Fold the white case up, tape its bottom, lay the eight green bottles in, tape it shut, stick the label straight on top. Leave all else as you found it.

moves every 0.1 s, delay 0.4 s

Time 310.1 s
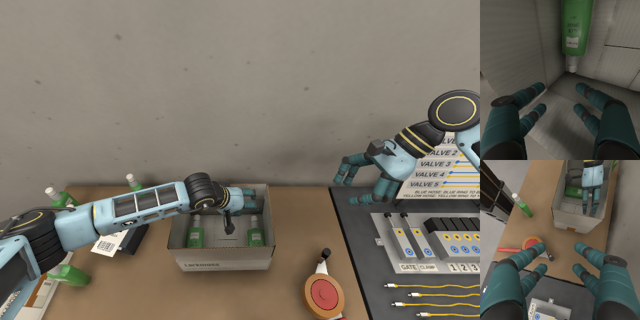C548 R566600324451586487474500597041t519472631i519528631m481528631r481472631e621577265 L508642341549582530414551500044t518530631i519470631m481471631r481530631e413588289 E500549

L441481546
L429488540500501502500e473480491
L422494531501501505500
L420497523502501507500
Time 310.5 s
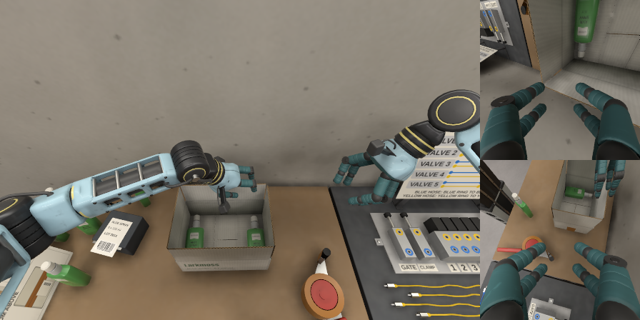C548 R566600324451586487474500597041t519472631i519528631m481528631r481472631e621577265 L501623348549582530414551500044t518530631i519470631m481471631r481530631e409581291 E500549

L419499517503501509500
L418501512503501510500
L417503509502501511500
L417504506502501510500
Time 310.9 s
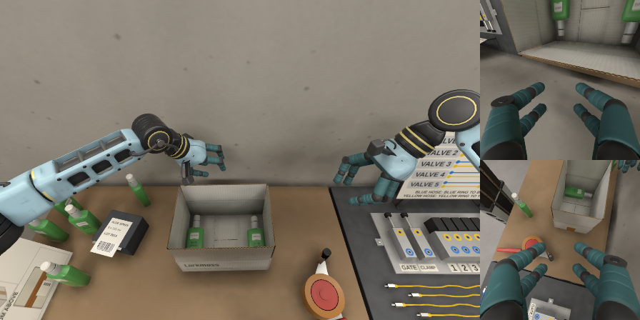C548 R566599324451586487474500597041t519472631i519528631m481528631r481472631e621577264 L480620360547583529413549502044t518530631i519470631m481471631r481530631e402575288 E500549

L417505502501501510500
L417505499501501510500
L417505496501501510500
L417505494501501510500
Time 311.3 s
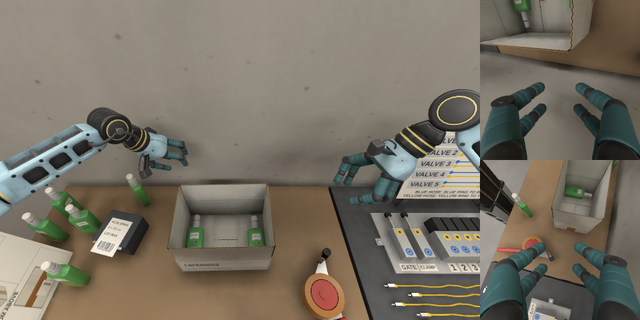C548 R566599324451586487474500597041t519472631i519528631m481528631r481472631e621577265 L448621365537588532407537504044t518530631i519470631m481471631r481530631e391570279 E500549

L418505492501501509500
L418505490501501509500
L418506487501501509500
L419506484501501510500
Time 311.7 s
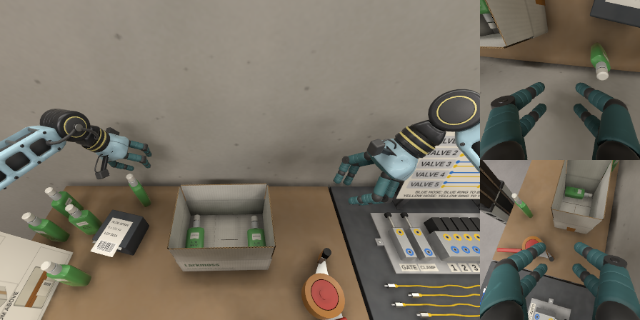C548 R566599324451586487474500597041t519472631i519528631m481528631r481472631e621577265 L419623364527591532404527507044t518530631i519470631m481471631r481530631e386566272 E500549

L420505481501501510500
L421505478501501510500
L421504474501502510500
L423504471501502510500
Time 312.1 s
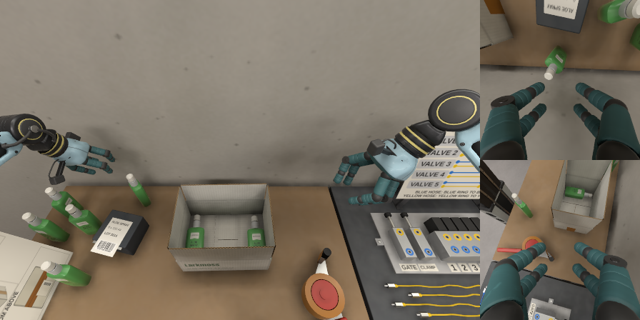C548 R566599324451586487474500597041t519472631i519528631m481528631r481472631e621577265 L390625361519593533402517508044t518530631i519470631m481471631r481530631e383563266 E500549

L424503467500501509500
L434502468
L458501478
L482500489500500502500
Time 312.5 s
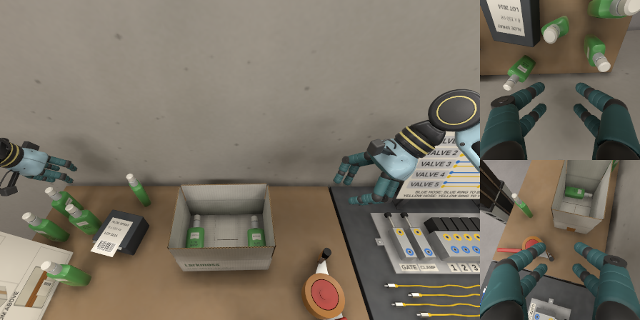C548 R566599324452586487474500597041t519472631i519528631m481528631r481472631e621577265 L363627353509594534401506511044t518530631i519470631m481471631r481530631e381561262 E500549

hold
hold
hold
hold
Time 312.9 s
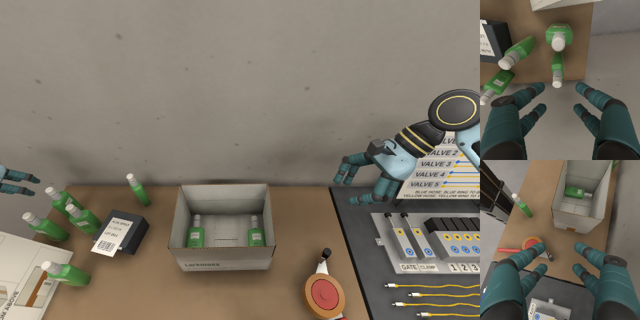C548 R566599324452587487474500597041t519472631i519528631m481528631r481472631e622577265 L345628345505594534401501511044t518530631i519470631m481471631r481530631e380561261 E500549

hold
L502499498
R501500498
R501500498 L503498499
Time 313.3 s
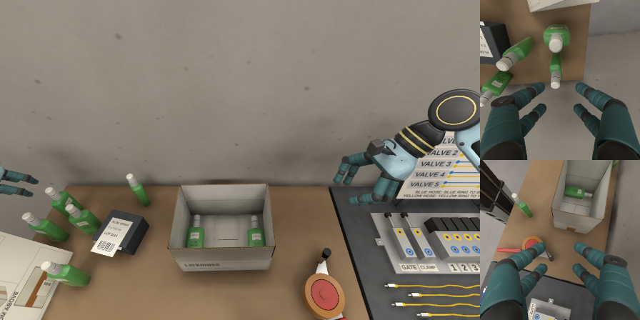C548 R566599324452586487474500597041t519472631i519528631m481528631r481472631e621577265 L345628345504594534401500511044t518530631i519470631m481471631r481530631e380561260 E500549

hold
hold
hold
hold
B493500500
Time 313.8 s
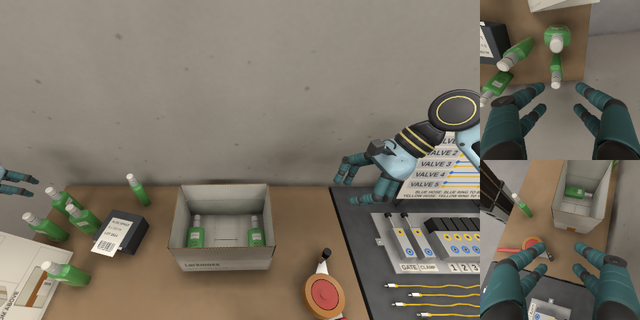C548 R566599324452587487474500597041t519472631i519528631m481528631r481472631e622577265 L346628345504594534401500511044t518530631i519470631m481471631r481530631e380561260 E500549

B481499501
B470499501
B471499501
B483500500
hold
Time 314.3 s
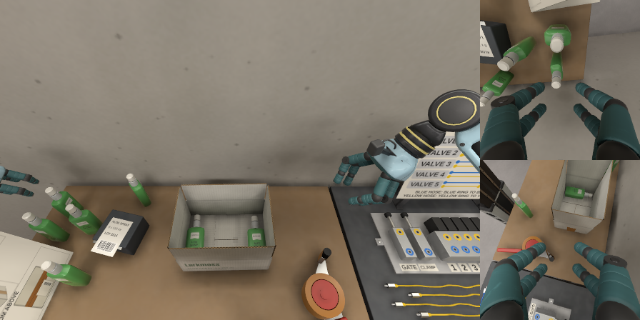C548 R566600323452586486474500597041t519472631i519528631m481528631r481472631e622577261 L346628344504594533401500511044t518530631i519470631m481471631r481530631e380560256 E500549

hold
L500505511
hold
hold
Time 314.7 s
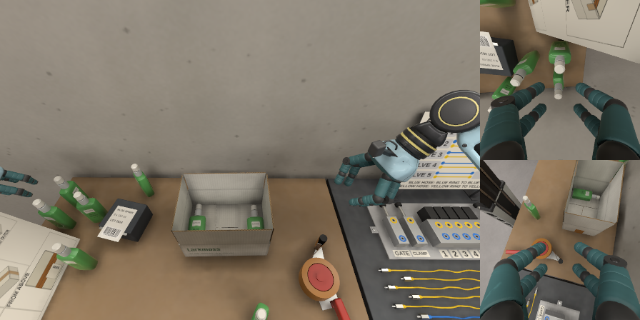C547 R566599325452587488474499597041t519472631i519528631m481528631r481472631e621578270 L345626346504594535401500511044t518530631i519470631m481471631r481530631e380561265 E500549

hold
L501497494
hold
hold
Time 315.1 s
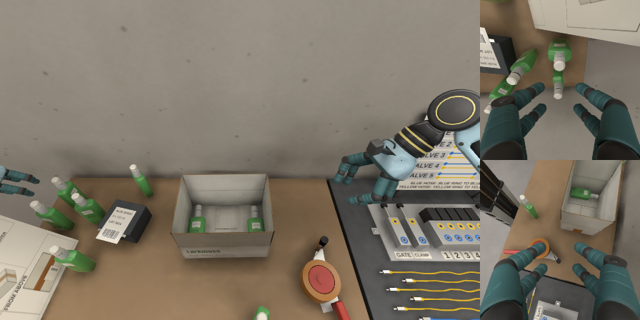C548 R566600323452586486474501597041t519472631i519528631m481528631r481472631e622577262 L346628344504594533401500511044t518530631i519470631m481471631r481530631e380560257 E500549

hold
hold
hold
R501499496 L501515498
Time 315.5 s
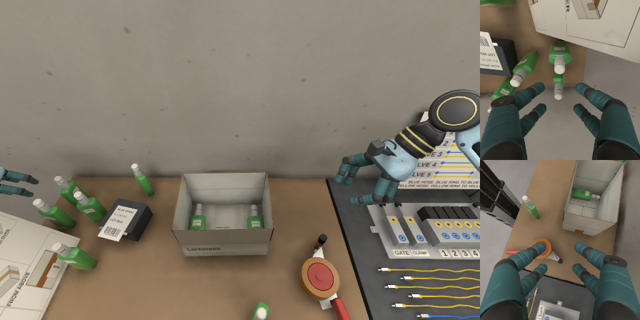C548 R566599324452587487474500597041t519472631i519528631m481528631r481472631e621577266 L346627345504594534401500511044t518530631i519470631m481471631r481530631e380561261 E500549

L502530501
L502530502500499500500
L501517502
hold
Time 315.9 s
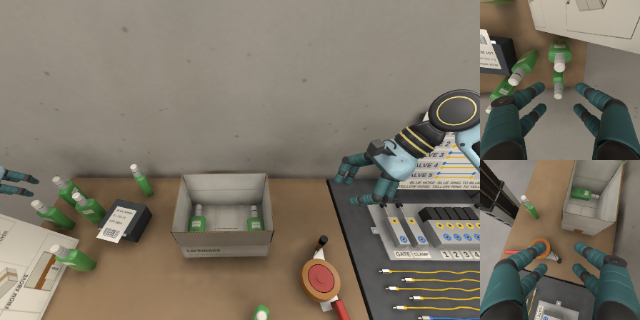C548 R566599324452587487474500597041t519472631i519528631m481528631r481472631e622577264 L346628344504594534401500511044t518530631i519470631m481471631r481530631e380561260 E500549

hold
hold
hold
hold
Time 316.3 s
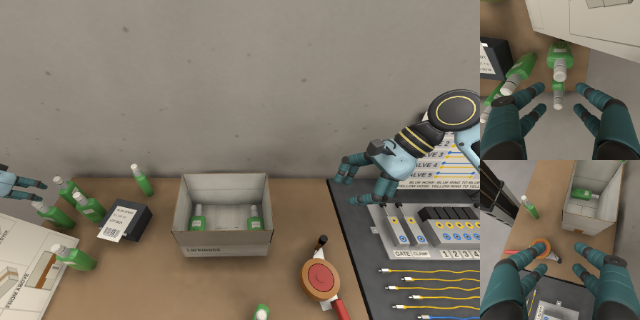C548 R566600324452586487474500597041t519472631i519528631m481528631r481472631e622577264 L346636345504594534401500510044t518530631i519470631m481471631r481530631e382565262 E500549

L501518499
L501535498
L501538497
L501526497
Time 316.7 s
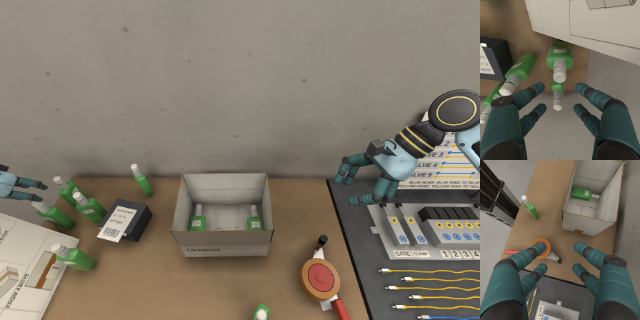C548 R566599324452587487474500597041t519472631i519528631m481528631r481472631e622577265 L346636345504594534401500510044t518530631i519470631m481471631r481530631e382565263 E500549

hold
L501503498
hold
hold
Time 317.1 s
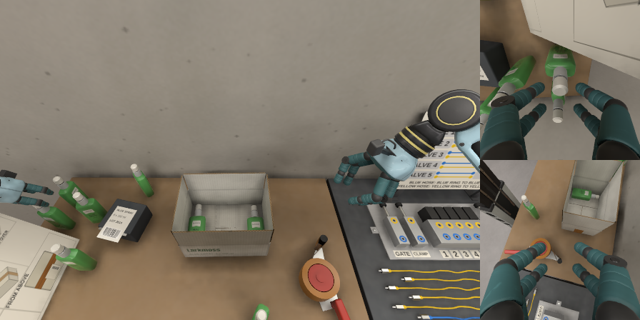C548 R566599324452587487474500597041t519472631i519528631m481528631r481472631e622577265 L346646345504594534401501510044t518530631i519470631m481471631r481530631e384570266 E500549

hold
hold
hold
L502499501t500495500i500505500m500504500r500495500
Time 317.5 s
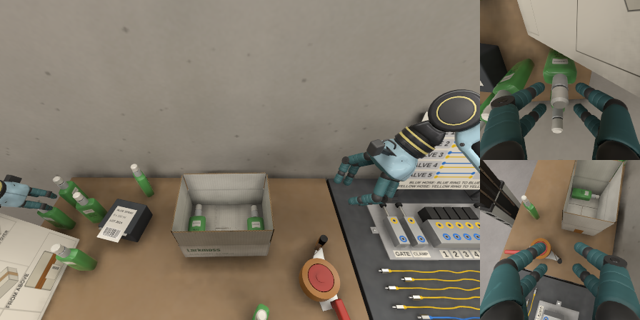C548 R566599324452587487474500597041t519472631i519528631m481528631r481472631e622577265 L346648345504594534401500510044t518530631i519470631m481471631r481530631e385570266 E500549

L502499502
L502499503t500495500i500505500m500504500r500495500
L501499501t500495500i500505500m500504500r500495500
Lt500495500i500505500m500504500r500495500
Lt500495500i500505500m500504500r500495500
Lt500495500i500505500m500504500r500495500
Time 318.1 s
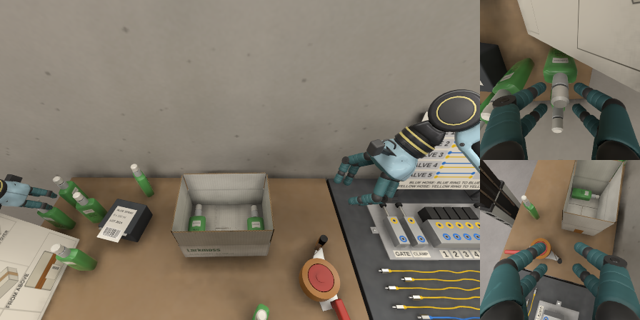C548 R566599324452587487474500597041t519472631i519528631m481528631r481472631e622577265 L346648346504594534401500510036t518526631i519474631m481474631r481526631e385571268 E500549

Lt500495500i500505500m500504500r500495500
Lt500497500i500505500m500504500r500495500
Lt500500499i500500499m500504501r500495500
Li500500499m500504500r500495500
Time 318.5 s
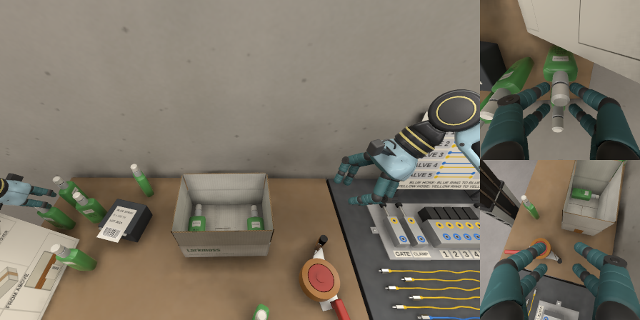C548 R566599324452586487474500597041t519472631i519528631m481528631r481472631e622577264 L346648346504594534401500510026t518521631i519479631m481477631r481521631e385571268 E500549

Lm500504500r500495500
Lm500505500r500495500
Lt500501500i500499500m500505500r500495500
Lm500505500r500495500
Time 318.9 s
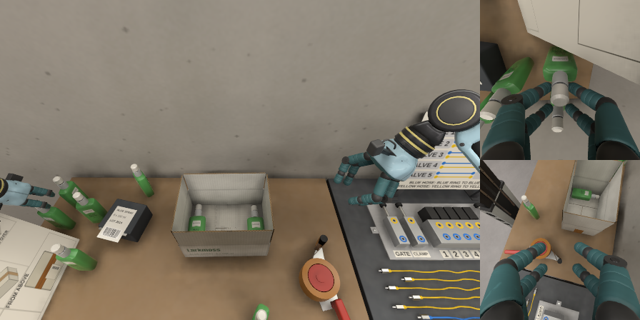C548 R566599324452587487474500597041t519472631i519528631m481528631r481472631e622577265 L346648346504594534401500510022t518519631i519481631m481482631r481515631e385571268 E500549

Lm500505500r500495500
Lm500505500r500496500
Lm500505500
Li500501500m500501499
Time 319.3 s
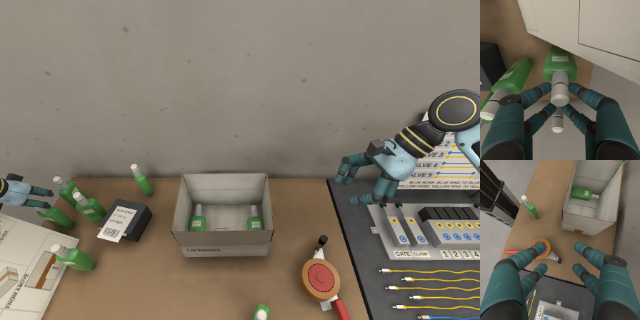C548 R566599324452587487474500597041t519472631i519528631m481528631r481472631e622577265 L346648346504594534401500510024t518520631i519480631m481488631r481509631e385571268 E500549

Lt500496499i500506498m500506497r500494497
Lt500496500i500504500m500504499r500498499
Lt500501500i500501500m500504500
L501498499t500496499i500508498m500508497r500491496
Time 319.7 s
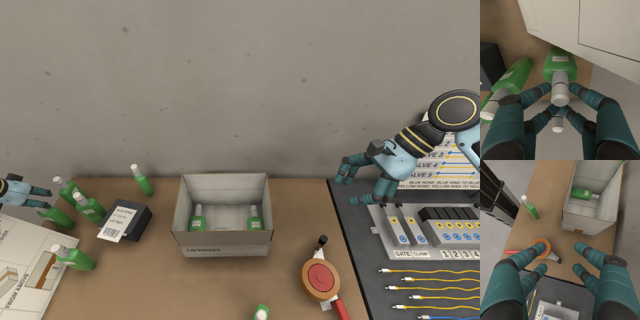C548 R566599324452587487474500597041t519472631i519528631m481528631r481472631e622577265 L346648346504594534401500510022t518519631i519481630m481492631r481505631e385571268 E500549

L501496499t500488495i500520492m500519489r500479488
L501492499t500480491i500529485m500529480r500469479
L501486498t500479491i500530484m500529479r500469478
L501475498m500529479r500469478
L502462498
L504445499495500500500i500530484m500529480
L511434500489499501500
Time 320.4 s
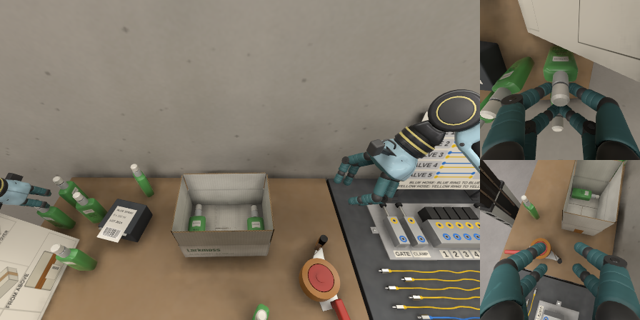C548 R566599324452587487474500597041t519472631i519528631m481528631r481472631e622577264 L346647346504594534401500510018t519517630i519483630m481494631r481504631e385570267 E500549

L529434501486498501500
L550441501486497501500
L567452501488497501500
L575460500489498501500
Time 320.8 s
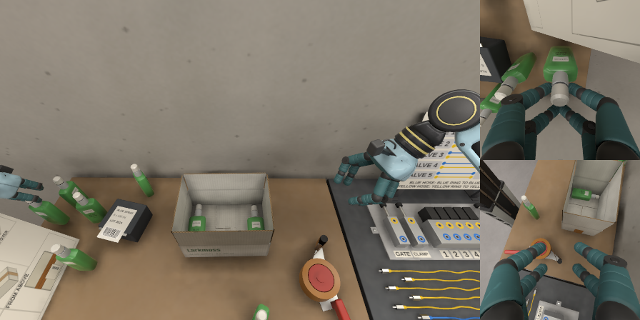C548 R566599324452587487474500597041t519472631i519528631m481528631r481472631e622577265 L347634346503595531401500510018t518517630i519483630m481495630r481504631e382563264 E500549

L578467500490499500500
L580471500491499500500
L581475500491499499500
L582478501492499500500
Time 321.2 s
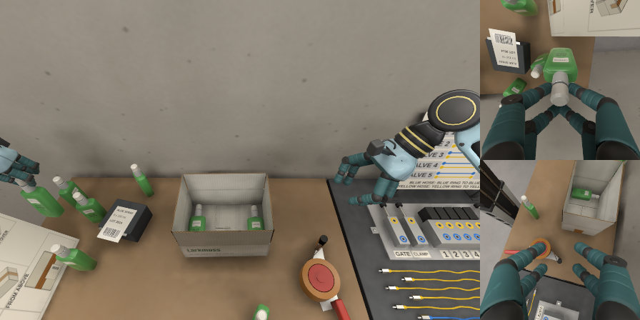C548 R566599324452587487474500597041t519472631i519528631m481528631r481472631e622577264 L360616346501598518400500507018t518517630i519483630m481495630r481504631e380558262 E500549

L583480500492499499500
L583482500492499500500
L583483500492499499500e525504541
L584485500492499499500e530503543
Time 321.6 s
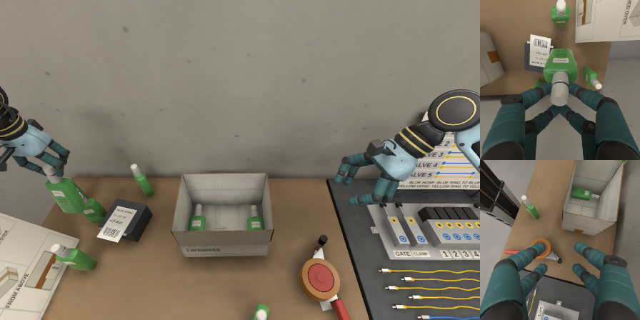C548 R566599324452587487474500597041t519472631i519528631m481528631r481472631e622577265 L390605347500600507400499505018t518517630i519483630m481495630r481504631e382558268 E500549

L584486500492499499500e533493544
L585488500492499500500e536483543
L584490500492499500500e540475542
L584491499493499500500e546476541
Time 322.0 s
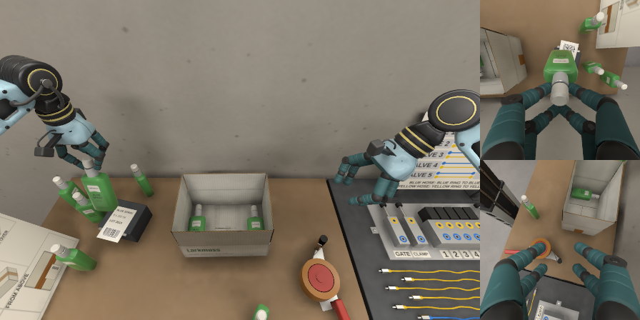C548 R566599324452587487474500597041t519472631i519528631m481528631r481472631e621577264 L418599347499600498400499504018t518517630i519483630m481495630r481504631e390560280 E500549

L583493499492498499500e551478538
L583495499492498499500e559485536
L583498500492498499500e566491533
Re499501501 L584501499492499499500t500481492i500531483e572492527
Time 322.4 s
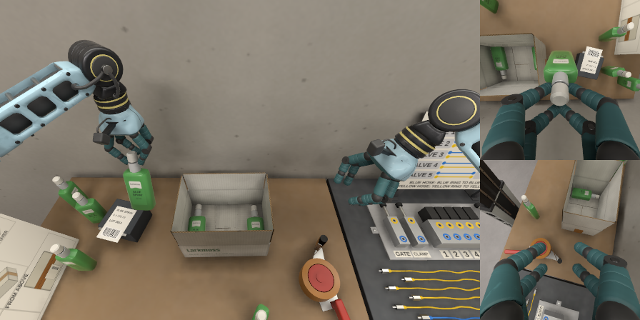C548 R566599324452587487474500597041t519472631i519528631m481528631r481472631e621577264 L446596347499599489400499502018t518517630i519483630m481495630r481504631e403553295 E500549

L584505499491499499500e580493521
L579507499491498499500
L555506498493498499500
L528503498497499499500
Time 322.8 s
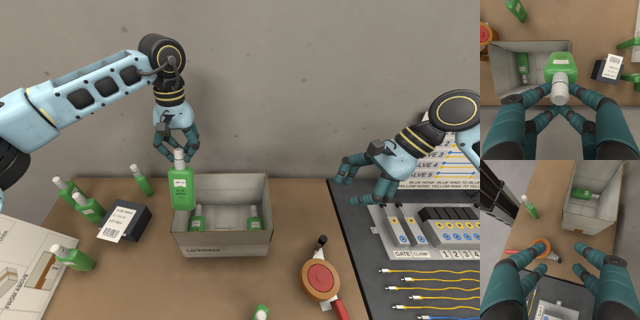C548 R566600324452587487474500597041t519472631i519528631m481528631r481472631e621577264 L475595347499598479400499500018t518517630i519483630m481495630r481504631e424549306 E500549

hold
hold
hold
hold
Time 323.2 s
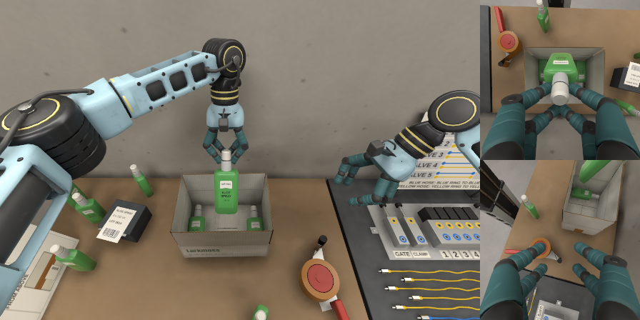C548 R566600324451586487474500597041t519472631i519528631m481528631r481472631e620577264 L498597347500595469400499498018t518517630i519483630m481495630r481504631e444548309 E500549

hold
L501521500
L499543501
L497560501
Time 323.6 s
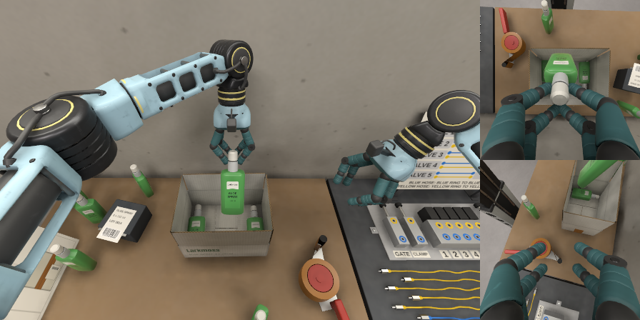C548 R566600324452587487474500597041t519472631i519528631m481528631r481472631e621577264 L499597347501595469400500498018t518517630i519483630m481495630r481504631e445548309 E500549

L497562500
L498562497500500500500
L499562494
L499562491
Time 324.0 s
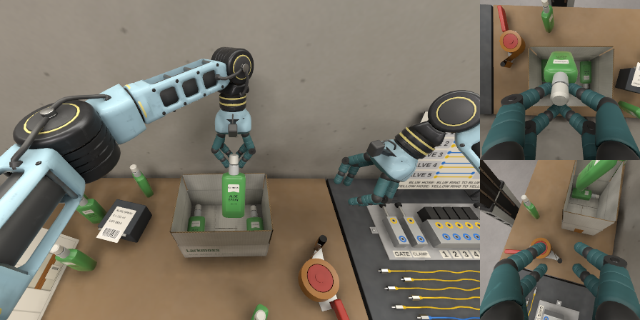C548 R566600324451586487474500597041t519472631i519528631m481528631r481472631e620577264 L499606348500595469400500499018t518517630i519483630m481495630r481504631e446554309 E500549

L498561490
L499556488
L498549488
L498538489
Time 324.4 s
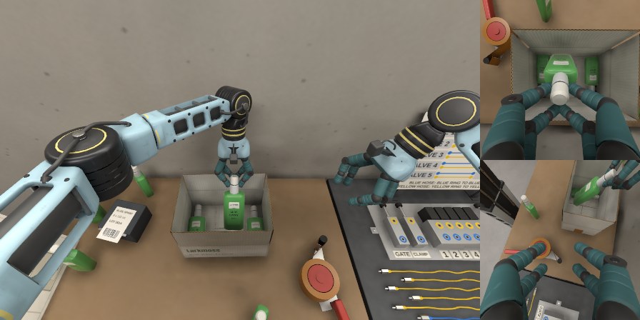C548 R566600324452586487474500597041t519472631i519528631m481528631r481472631e621577264 L499628347500595469400500499018t518517630i519483630m481495630r481504631e449564308 E500549

L498529493502500500500
L499520503507500500500
L499516513514500500500
L498514519521500500500
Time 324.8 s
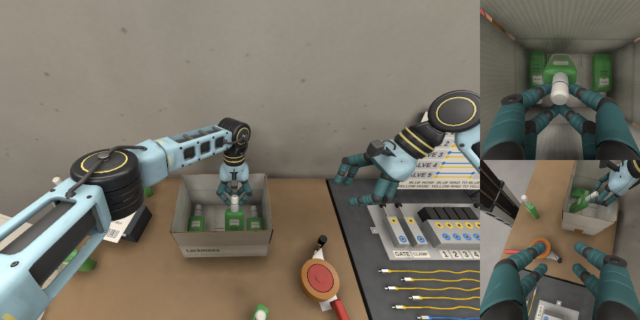C548 R566600324451586487474500597041t519472631i519528631m481528631r481472631e621577264 L499646344500595469400500499018t518517630i519483630m481495630r481504631e451571306 E500549

L498514518525500500500
L498515515528500500500
L499516512529500500500
L499519509528500500500
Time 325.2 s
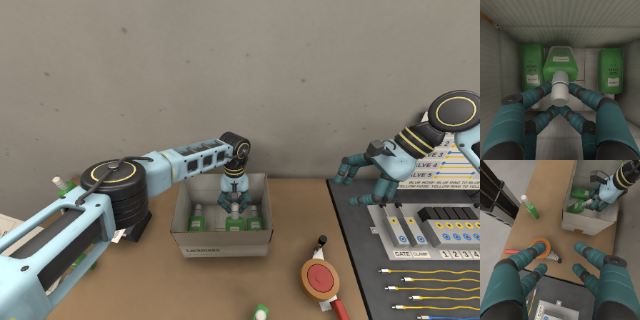C548 R566600324451586487474500597041t519472631i519528631m481528631r481472631e621577264 L499655346500598478400499499018t518517630i519483630m481495630r481504631e451574305 E500549

L500521506525500499500
L500524505517501499500
L499526504
L499528503
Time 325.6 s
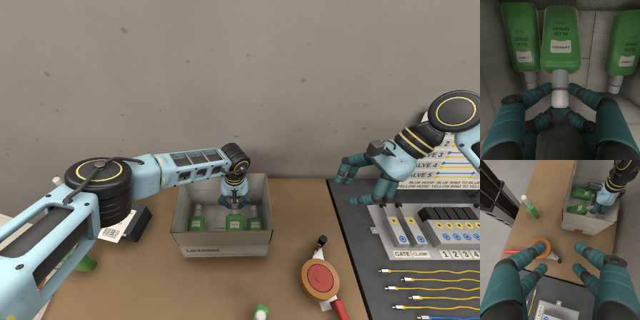C548 R566600324451586487474500597041t519472631i519528631m481528631r481472631e621577264 L499661353499599510400499498017t518517630i519484630m481495630r481504631e444574305 E500549

L498528502501500500500
L499520500
hold
hold
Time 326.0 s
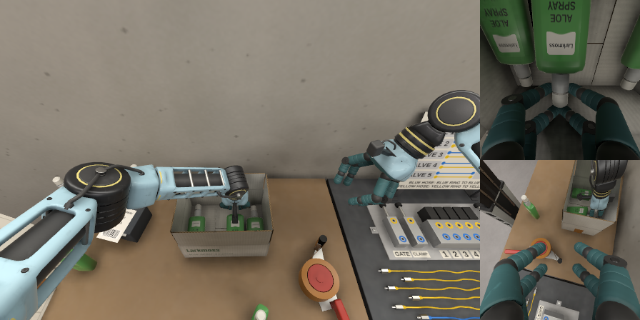C548 R566600324451586487474500597041t519472631i519528631m481528631r481472631e621577264 L499670356500596528400500499018t518517630i519484630m481495630r481504631e445578303 E500549

L499499499501500500500
hold
hold
Lt500486495i499523489m500523486r500475485
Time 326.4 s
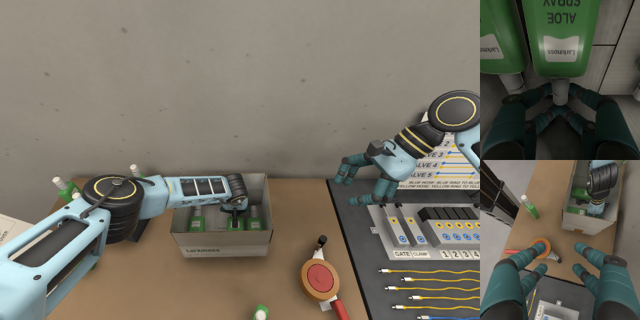C548 R566600324451586487474500597041t519472631i519528631m481528631r481472631e621577264 L499676356499596528400500499016t518517630i519484630m481495630r481504631e448582301 E500549

Lt500495498i500509497m500508496r500491496
Lt500501500i500499500m500499500r500501500
Lt500502500i500497500m500497500r500503500
Lt500504500i500496500m500496500r500505500
Lt500515500i500485500m500479500r500523500
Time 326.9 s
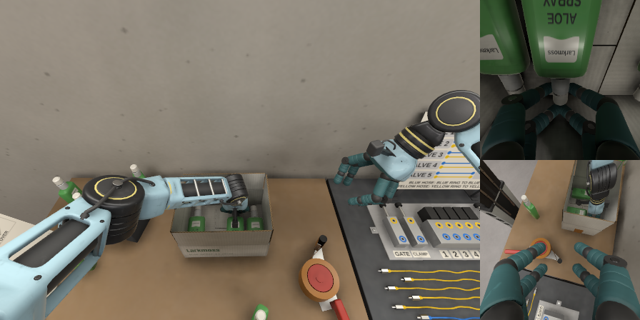C548 R566600324451586487474500597041t519472631i519528631m481528631r481472631e621577264 L499676356499596529400500499019t519518630i519483630m481494631r481505631e448582301 E500549

Lt500511500i500488500
Lt500505500i500493500m500484500
Lr500510499
Lr500505500
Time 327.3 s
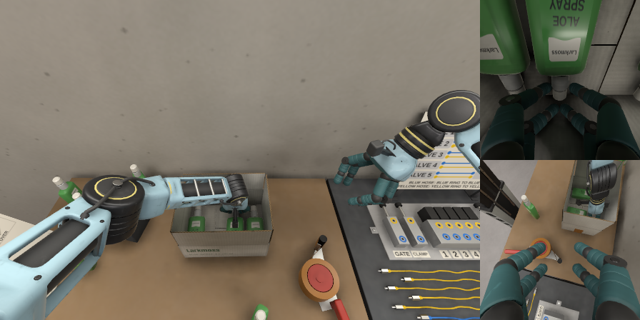C548 R566600324451586487474500597041t519472631i519528631m481528631r481472631e621577264 L499676356499596529400500499032t519525631i519477631m481487631r481512631e448582302 E500549

L498498498m500498500r500502500
L498490496
L499480493
L499464490
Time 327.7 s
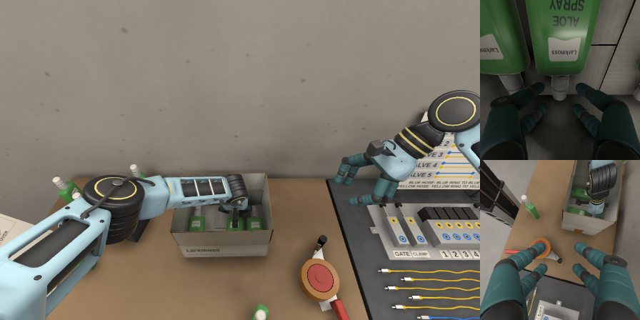C548 R566600324451586487474500597041t519472631i519528631m481528631r481472631e621577264 L499676356499596529400500499044t518530631i519470631m481471631r481530631e448582302 E500549

L499450489e476470512
L499436491e475462513
L499428493e477460511
L500427496e481461508
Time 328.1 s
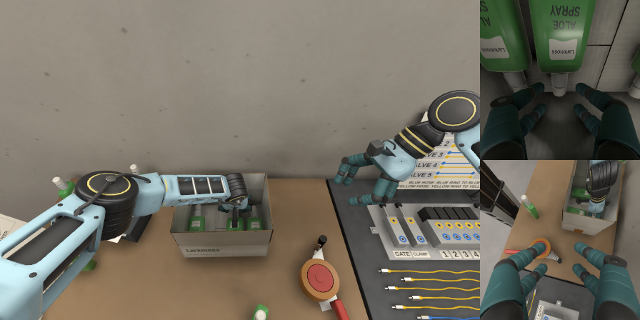C548 R566600324451586487474500597041t519472631i519528631m481528631r481472631e621577264 L499671354499596529400500499044t519530631i519470631m481470631r481530631e443578303 E500549

L500428498
L500428499
L500431495499502500500
L503451478496514500500
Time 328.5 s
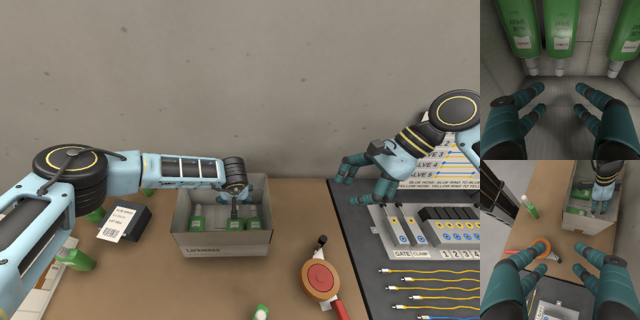C548 R566599324451586487474500597041t519472631i519528631m481528631r481472631e621577264 L499647352500595530400500499044t519530631i519470631m481470631r481530631e435564307 E500549

L507475458493529500500
L511491440491540499500e483493496
L513495431491544498500
L514494427493545496500
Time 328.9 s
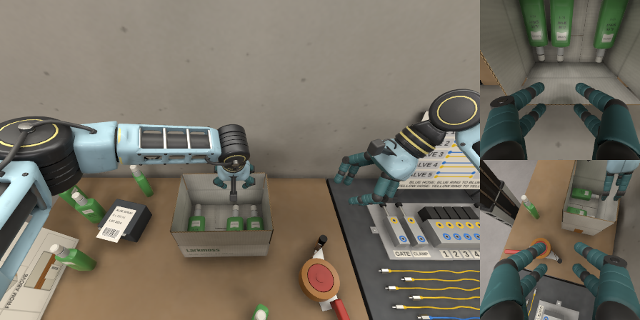C548 R566599324451586487474500597041t519472631i519528631m481528631r481472631e621577264 L500625350501596529400500503044t518530631i519470631m481470631r481530631e429553308 E500549

L514494425494545495500
L515494424495544493500
L514495424496544492500
L514496425498544490500e496504498
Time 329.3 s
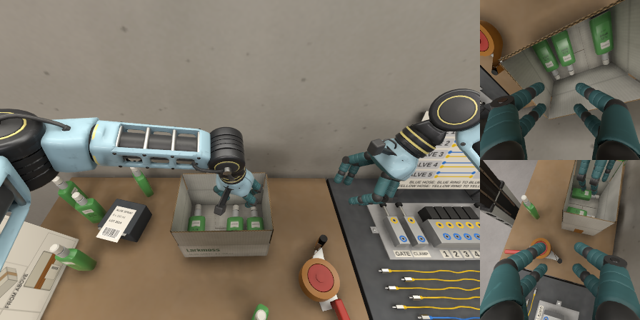C548 R566599324451586487474500597041t519472631i519528631m481528631r481472631e621577264 L504622329514598517413504549044t518530631i519470631m481470631r481530631e423551306 E500549

L514500427500545489500
L513505431501545487500
L512511435502544485500
L510518443503543483500
